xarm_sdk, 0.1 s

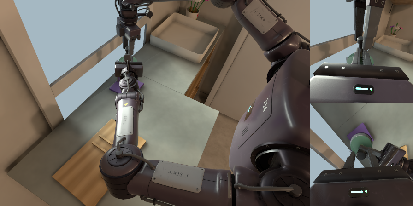R 646 -197 243, -1 0 -100, -87 49 1, 38. L 644 -195 205, 56 -83 -9, -83 -56 0, 7. Base. Camera 269 407 757, 21 -60 -77, -88 -46 12
right.set_servo_cartesian([646.1, -196.5, 242.9, 179.6, 0.0, -119.4])
right.set_gripper_position(290)
left.set_servo_cartesian([644.1, -195.3, 205.1, 178.6, -84.7, -54.7])
left.set_gripper_position(53)
base.move(0.0, 0.0, 0.0)

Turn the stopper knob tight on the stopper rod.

right.set_servo_cartesian([645.9, -197.0, 242.1, 179.5, 0.0, -93.9])
left.set_servo_cartesian([643.9, -195.5, 205.0, 179.1, -84.8, -55.2])
left.set_gripper_position(0)
